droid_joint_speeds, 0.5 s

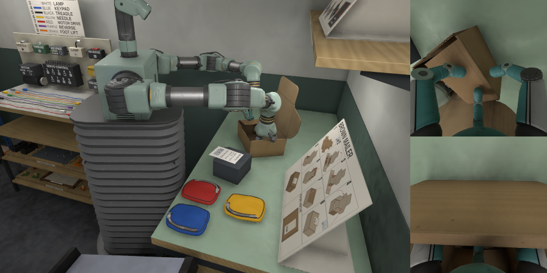R joints 93 6 -117 67 -95 73 58, 580 -8 3, 2 9 -100, -93 37 1, 20, tips 0 -18 133, 16 9 133, -15 9 133. L joints 81 37 -80 91 -114 91 123, 554 129 85, 5 -35 -94, -12 93 -35, 47, tips 0 30 133, 27 -17 132, -27 -17 132. Torso joints 310. Base. Camera 304 -1028 645, 1 87 -49, 100 -1 1

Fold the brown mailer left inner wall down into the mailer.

[0.00, 0.00, 0.00, 0.00, 0.00, 0.00, 0.00, 0.79, 0.000, 0.000, 0.000, 0.000, 0.000, 0.000, 0.000, 0.000, 0.000, 0.07, -0.17, -0.19, -0.08, -0.17, 0.12, 0.07, 0.64, 0.000, 0.000, 0.000, 0.000, 0.004, 0.002, 0.000, 0.003, 0.000, 0.000, 0.000, 0.000, 0.000]
